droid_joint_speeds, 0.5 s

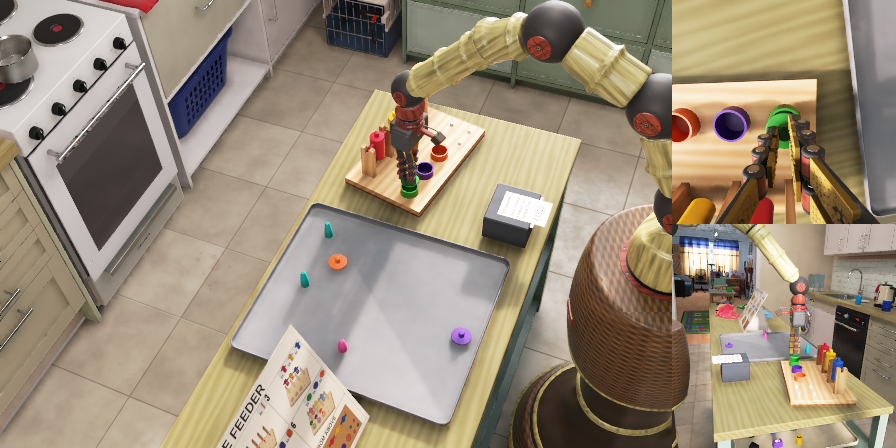R joints 33 28 32 77 0 42 -2, 561 -348 93, 0 0 -100, 52 85 0, 11. Torso joints 249. Base. Camera 557 1012 1580, 9 -63 -77, -100 -6 -7

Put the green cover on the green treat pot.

[0.00, 0.02, 0.01, -0.01, 0.00, -0.02, 0.00, 0.94, 0.000, 0.000, 0.000, 0.000]
